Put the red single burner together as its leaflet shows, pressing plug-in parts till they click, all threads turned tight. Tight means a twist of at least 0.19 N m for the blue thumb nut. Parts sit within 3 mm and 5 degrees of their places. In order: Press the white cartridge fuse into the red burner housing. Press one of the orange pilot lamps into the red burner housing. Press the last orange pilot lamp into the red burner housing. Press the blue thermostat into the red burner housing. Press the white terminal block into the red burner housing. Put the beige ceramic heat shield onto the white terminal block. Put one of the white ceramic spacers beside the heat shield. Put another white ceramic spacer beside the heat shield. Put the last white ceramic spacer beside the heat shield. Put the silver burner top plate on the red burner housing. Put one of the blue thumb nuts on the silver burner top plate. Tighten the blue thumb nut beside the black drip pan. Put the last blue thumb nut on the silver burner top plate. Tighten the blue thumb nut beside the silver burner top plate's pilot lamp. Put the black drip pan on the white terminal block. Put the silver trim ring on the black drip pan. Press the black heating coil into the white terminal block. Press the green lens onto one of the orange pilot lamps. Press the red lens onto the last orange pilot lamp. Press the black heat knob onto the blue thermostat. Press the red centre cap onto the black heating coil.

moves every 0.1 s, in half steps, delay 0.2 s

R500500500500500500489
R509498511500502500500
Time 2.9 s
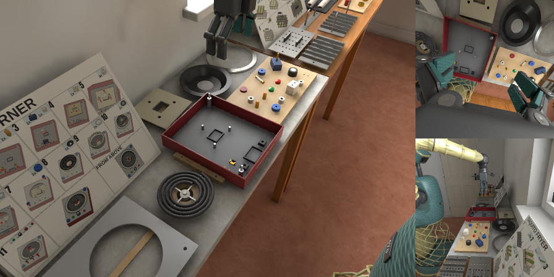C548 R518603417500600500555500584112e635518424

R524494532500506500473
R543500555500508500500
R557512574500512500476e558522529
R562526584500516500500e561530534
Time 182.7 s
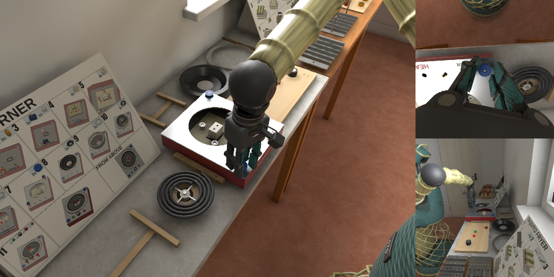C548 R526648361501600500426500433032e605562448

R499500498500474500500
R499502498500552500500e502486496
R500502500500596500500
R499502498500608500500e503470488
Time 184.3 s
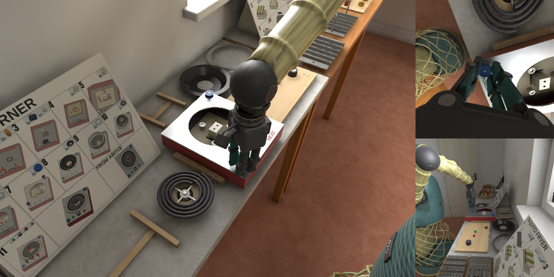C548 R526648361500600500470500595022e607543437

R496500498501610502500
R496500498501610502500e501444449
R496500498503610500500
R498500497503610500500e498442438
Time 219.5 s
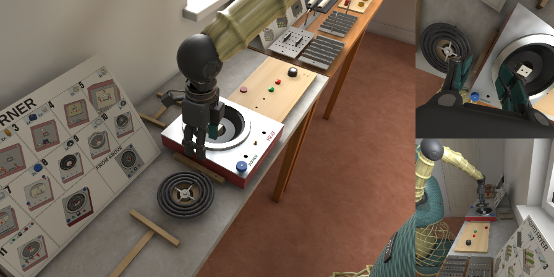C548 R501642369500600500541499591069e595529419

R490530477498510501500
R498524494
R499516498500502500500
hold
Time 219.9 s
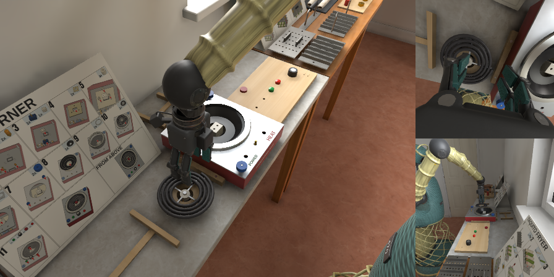C548 R496647358500600500554499584070e586528410

hold
hold
hold
hold
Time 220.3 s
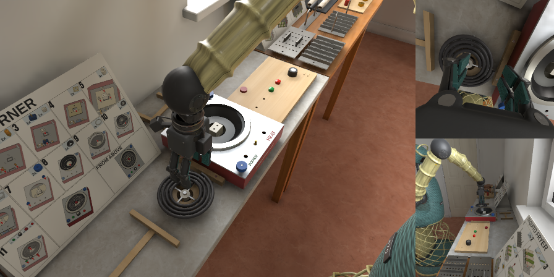C548 R496649357501600501555499583070e584528409

hold
R508512497
R512526493498500501500
R511530491e492508503
R506524495e492508503
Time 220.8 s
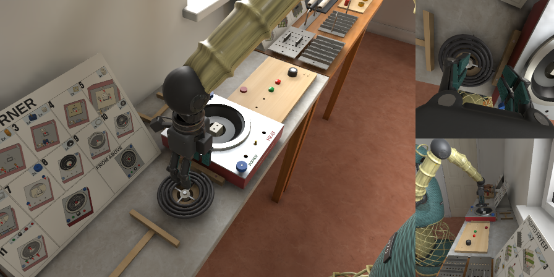C548 R496650357500600500555499583070e584528409

R503518498e493506500
R502512499e494504499
R500506500e497502500
R500504500e498502501
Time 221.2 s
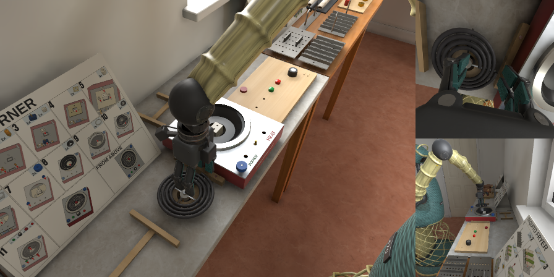C548 R498656356500600500555500584070e582530409

hold
R500500500500500500482
hold
hold
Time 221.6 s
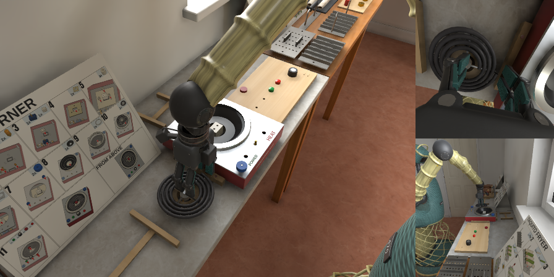C548 R498657356500600500555500583070e582530409

hold
hold
R499500498501500502492
hold
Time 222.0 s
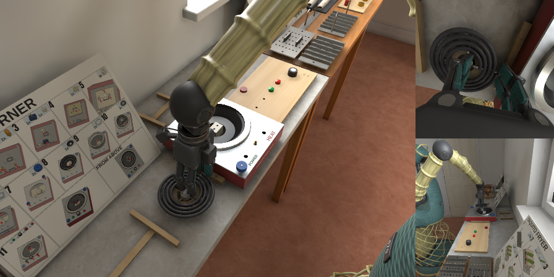C548 R498657356500600500555500584058e582530410

hold
hold
R500472500
R501442502e530480502
R508414514500500500500e549476515
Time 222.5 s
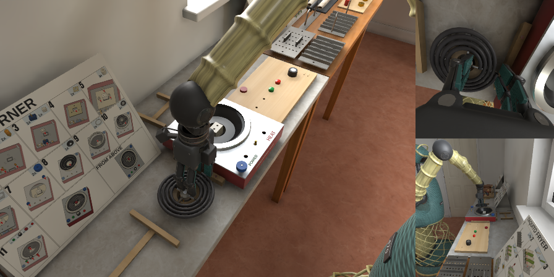C548 R498656356500600500555500584057e583529409

R513406533e562478525
R522420561e572486538
R532446584499500498504e577496547
R536472599e574508554
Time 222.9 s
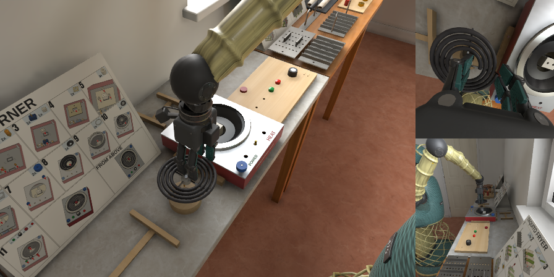C548 R500639361499600500555500584057e596524414

R536488603e570514555
R538496605e569518553
R539498604e568520549
R537504600e563524545
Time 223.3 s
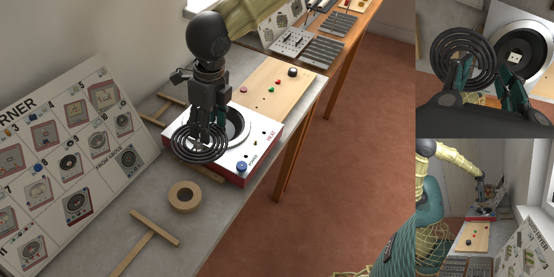C548 R506634379500600500555500584057e608526423

R534508593e556524540
R524510567e539520528
R516510543e523514517
R507510522e510508510
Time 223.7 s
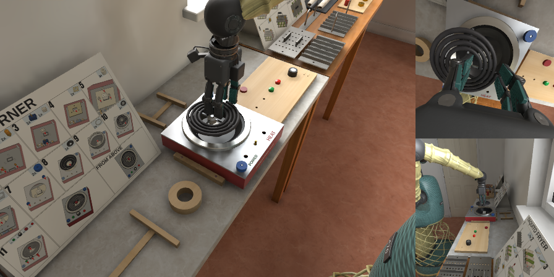C548 R515635403500600499555500583057e623532434

R505508509e502504506
hold
hold
R499498498
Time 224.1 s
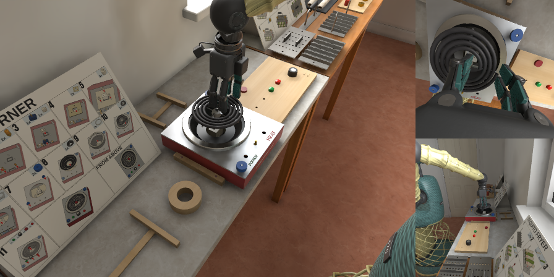C548 R517637407500600500555500584057e624533436

hold
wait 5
R499510498498500501500
R499522498
R497528500498500501500
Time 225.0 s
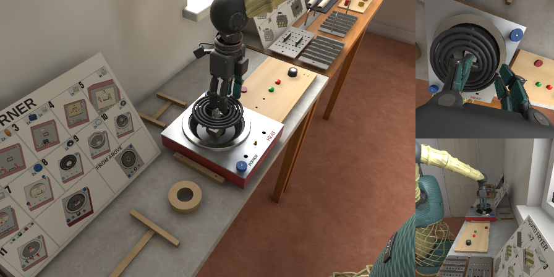C548 R517637407500600500555500584057e624533436

R499526498
R502524499
R500522500e493512508
R500518500e495512506
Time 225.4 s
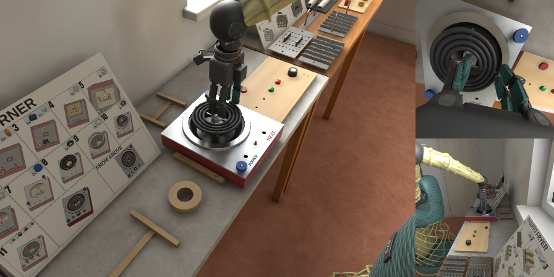C548 R516643407500600499555501583057e622535436

R500514500e495508504
R499506498e497504502
R499504498500500500510
R499502498500500500508
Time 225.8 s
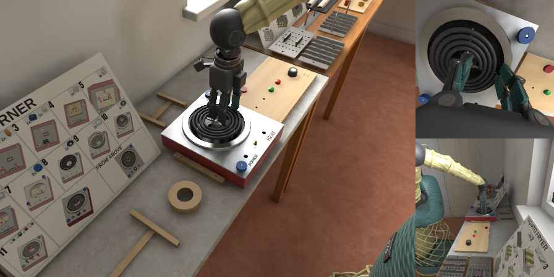C548 R516647407500600499555501584057e621536437

hold
R500498497
hold
hold
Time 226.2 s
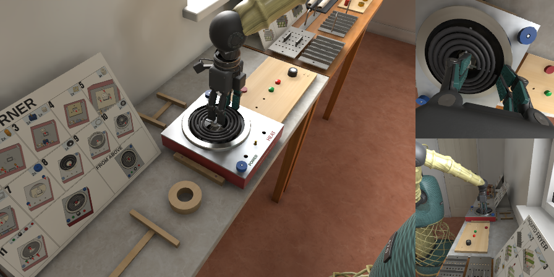C548 R516648407500600499555500584065e620537437

hold
R498496497508500497500
R496494495514500492500
R497492492517500489500
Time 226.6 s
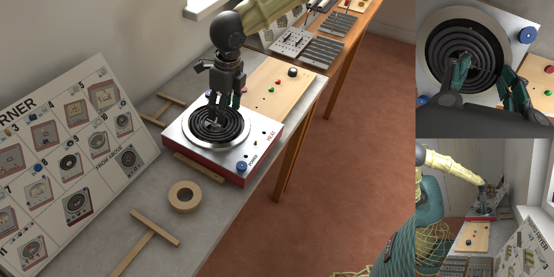C548 R516648407500600499555500584065e620537437

R498494494517500489500
R496498495510500493500
R496502495505500496500
R499510498e491506502
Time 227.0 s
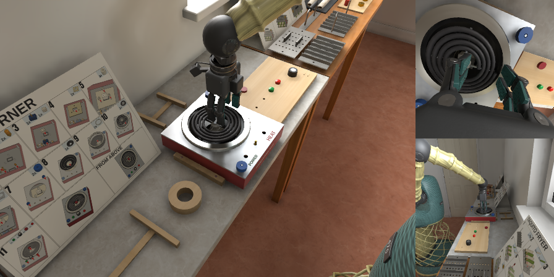C548 R516647406507599512554486583066e612530429

R500516500
R500520500
R500524500
R501526502
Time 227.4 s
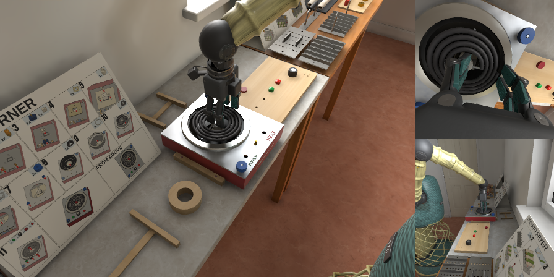C548 R516648406508599513554485583066e611531429

R501526504
hold
R502522506
R502508506
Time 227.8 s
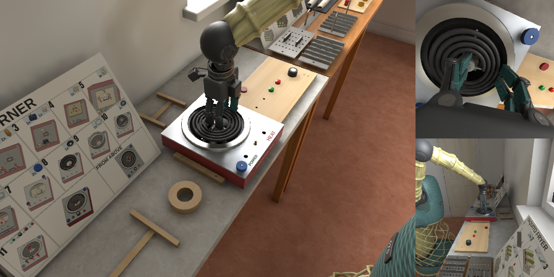C548 R515649405507599511554487583067e611531430

R502496506
R502494503
R501496502
hold
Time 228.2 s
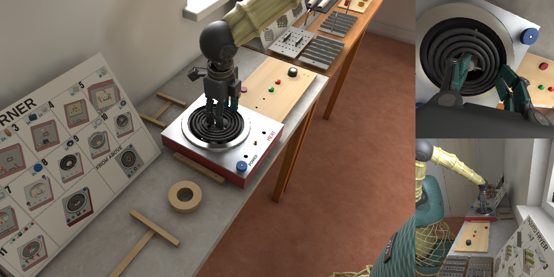C548 R515649406508599511554486583065e611531429

hold
R504472505500500500500e519498505
R512446516498498501489
R536442540497494502500
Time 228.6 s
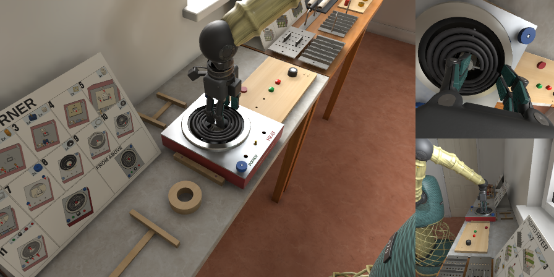C548 R516648406508599513554485583066e611530429

R558458566495490504480e599510540
R569478580492488503500e613528552
R574492587492486503491e613540552
R575498584494486502500e609546547
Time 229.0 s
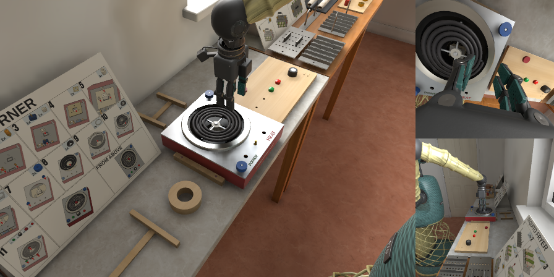C548 R523638414506599511551488585045e626530433

R573500582494486502492e609550543
R572506584494486502500e605556538
R572516584494486502500e597560534
R564536574494488502500e582562531
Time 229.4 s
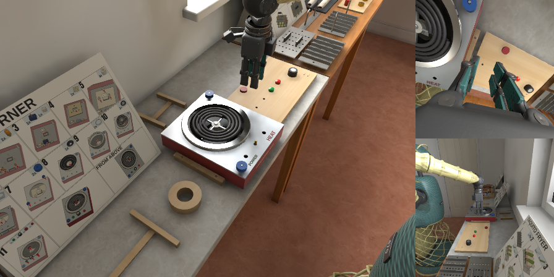C548 R538637432502600505542494591027e650540444

R552550561496490501500e560558525
R532552538497492500500e532544518
R513542517
R502526503
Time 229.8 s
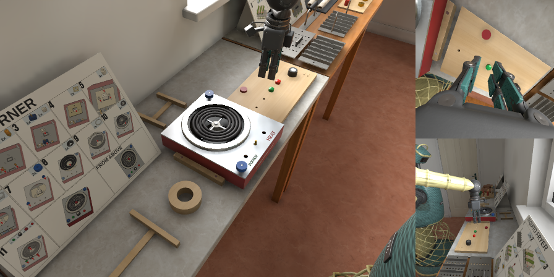C548 R552643448500600501534500594028e668553451

R502514499
R502506499
hold
R499500498
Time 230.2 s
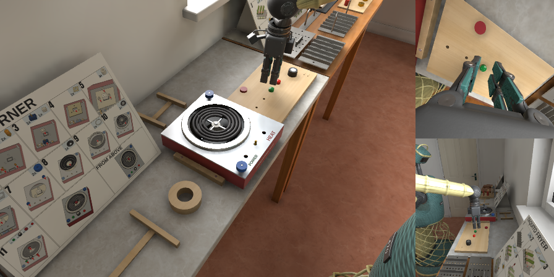C548 R554650451500600500532500595028e669557452

hold
hold
hold
hold
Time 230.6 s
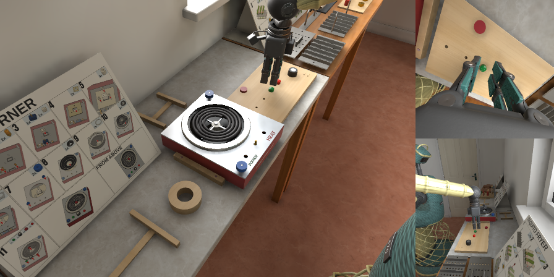C548 R554650451500600500532500595028e669557452

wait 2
R506512495
R514526492
R514534492
R508532497e503518508
R502524499e500516507
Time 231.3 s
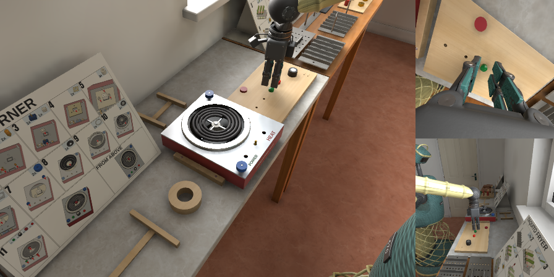C548 R556653450500600500532500595028e670558453

R502516499e501508504
R502508499e500502503
R500504497e498500501
R499502498
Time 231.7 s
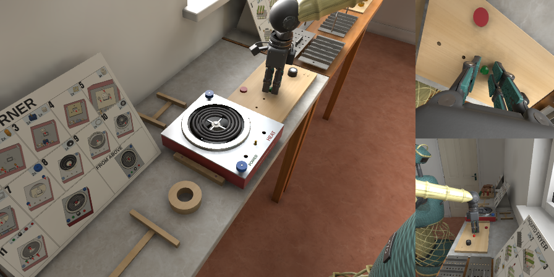C548 R557659450500600500532500595028e670560454

hold
R500500500500500500481
hold
hold
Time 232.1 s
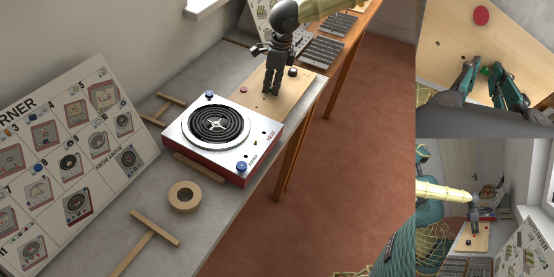C548 R557659450500600500532500595028e670560454

R499498498
hold
hold
hold
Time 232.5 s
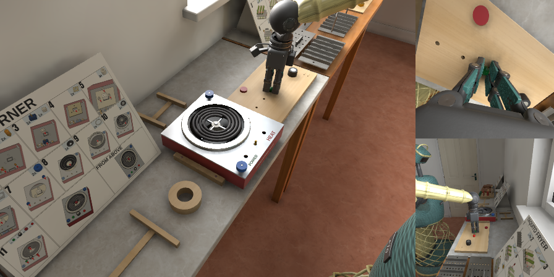C548 R557659450500600500532500595014e670560454

R500470497
R498440491
R491418472e508470484
R481416449e493462480
R471432426e471452479
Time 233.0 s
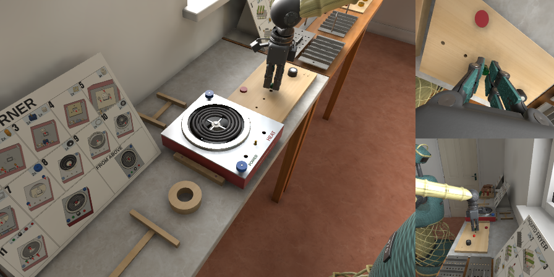C548 R557651448500600500532500595014e672556452

R464454407e456448479
R459476398e443450478
R458490393e436454479
R458496393e430456478
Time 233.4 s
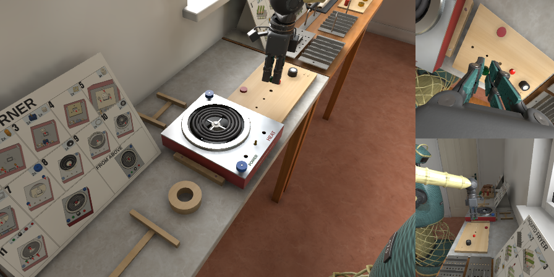C548 R551639435500600501532499595014e666548448

R458498393498498501500e426458473
R457498392e426460469
R459498391e422462467
R460500392e419462464
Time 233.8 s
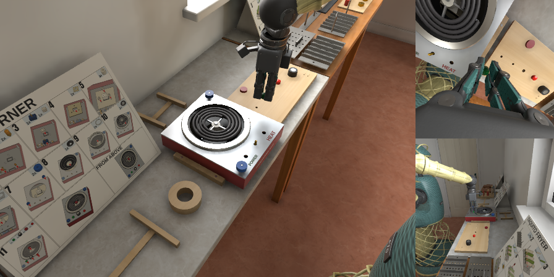C548 R542637412500600501532499595013e651538443

R458500393e418464459
R459502398e420470458
R462506405e424476460
R472510428e440484471
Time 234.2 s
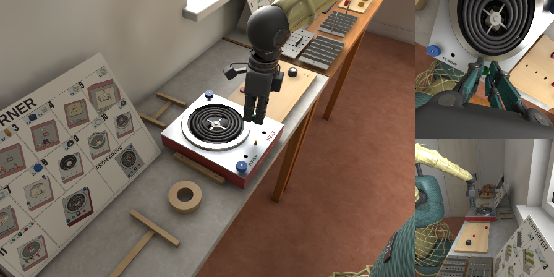C548 R534637389500600501531499595013e633529434

R482512453
R489510476
R494510489
hold
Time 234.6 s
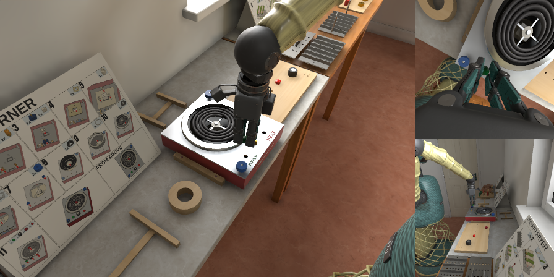C548 R528639373500600501531499595013e620525427

hold
R500500500
hold
hold
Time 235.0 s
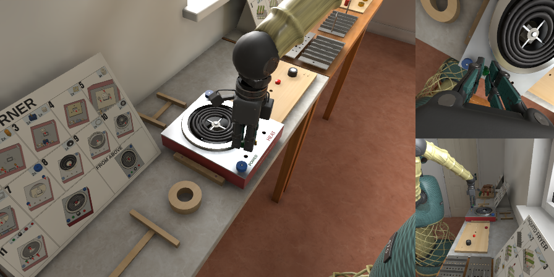C548 R527640372500600500531500595013e618525426

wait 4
R508512497
R514524495
R512530493
R508530494e488510504
R503528498
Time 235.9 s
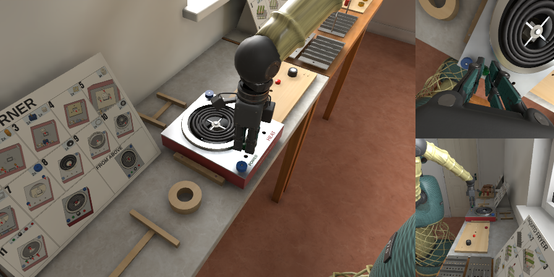C548 R528643372500600500531500595013e618525426

R501522502
R500518500
R500516497
R499514498
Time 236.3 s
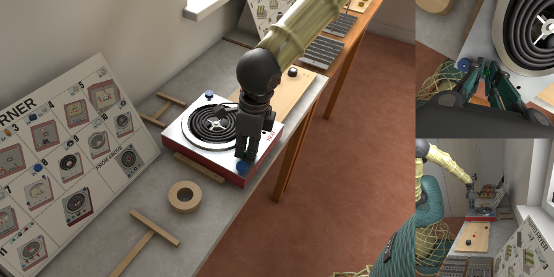C548 R530649371500600500531500595013e615527427

R500516500
hold
hold
R500506500
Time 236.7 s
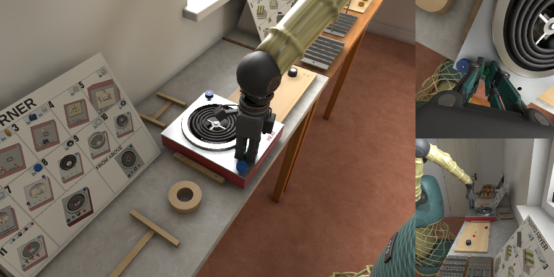C548 R530650371500600500531500595013e614526426

R500498500
R499496498
hold
hold
R500500500
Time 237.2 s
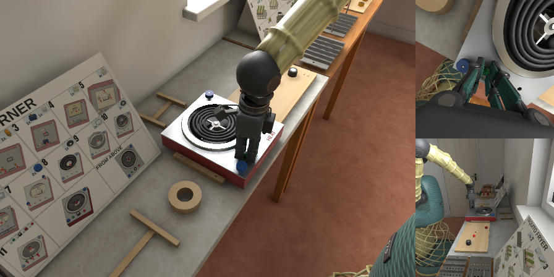C548 R530650371500600500531500595013e615526426

hold
hold
hold
R500500500500500500510
R500500500500500500507
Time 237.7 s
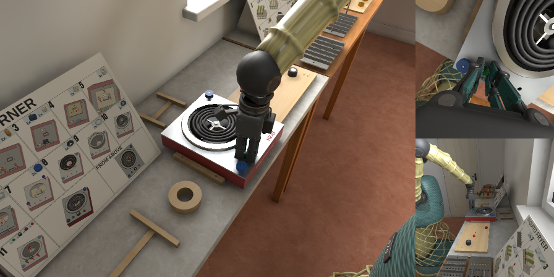C548 R530650371500600500531500595013e615526426

hold
hold
hold
hold
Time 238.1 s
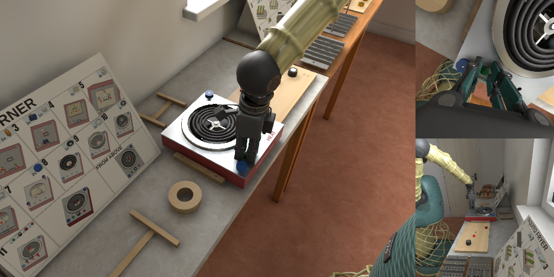C548 R530650371500600500531500595021e615526426

R500472500
R503446508
R514438535e562498518
R523450566500500500503e578514536
R530470588e583524542
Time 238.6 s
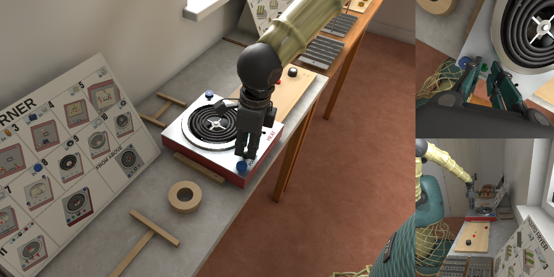C548 R530644372500600500531500595021e619525426

R533484596e580530542
R534494597e576534540
R534500597e572536535
R534502600e570536532
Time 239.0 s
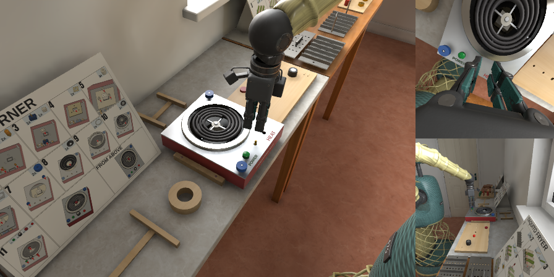C548 R537636391499600499531501595024e641531437

R533500598502500499503e568538529
R534500597e565538526
R536500599e563538522
R534500600e561538521
